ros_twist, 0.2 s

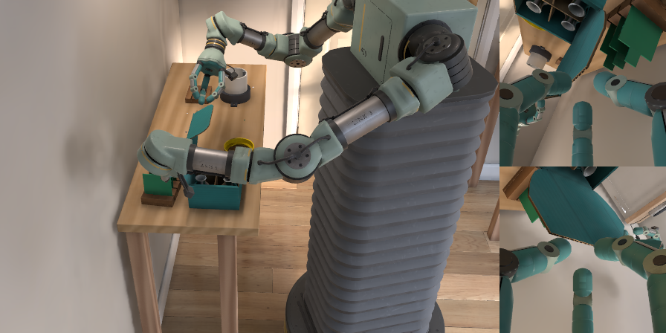R 489 -257 224, 37 74 -57, -11 64 76, 24, tips 0 -20 146, 17 10 146, -17 10 147. L 593 26 212, -21 -74 -64, 64 39 -66, 23, tips 0 19 147, 17 -10 146, -17 -10 146. Base. Camera 679 1188 1042, -18 -79 -59, -98 22 0

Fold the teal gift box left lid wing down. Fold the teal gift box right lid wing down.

right_twist: {linear: {x: 0.043, y: -0.042, z: -0.033}, angular: {x: -0.36, y: -0.23, z: 0.70}}
right_gripper: {position: 0.023}
right_thumb: {thumb_x: 0.000, thumb_y: 0.000, thumb_z: 0.000}
right_index: {index_x: 0.000, index_y: 0.000, index_z: 0.000}
right_middle: {middle_x: 0.000, middle_y: 0.000, middle_z: 0.000}
left_twist: {linear: {x: 0.000, y: 0.000, z: 0.000}, angular: {x: 0.00, y: 0.00, z: 0.00}}
left_gripper: {position: 0.023}
left_thumb: {thumb_x: 0.000, thumb_y: 0.000, thumb_z: 0.000}
left_index: {index_x: 0.000, index_y: 0.000, index_z: 0.000}
left_middle: {middle_x: 0.000, middle_y: 0.000, middle_z: 0.000}
cmd_vel: {linear: {x: 0.000, y: 0.000}, angular: {z: 0.00}}
